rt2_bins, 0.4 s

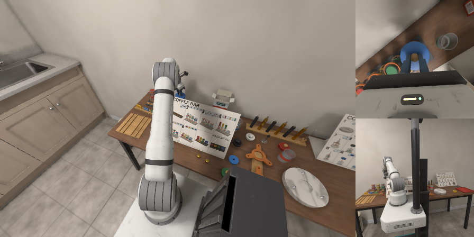R 280 -688 155, -12 -23 -97, -87 49 -1, 20. Base. Head -66 47. Camera -44 77 757, 28 -62 -73, -91 -41 0

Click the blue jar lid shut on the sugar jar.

0 131 128 121 128 128 128 255 128 128 128 128 128
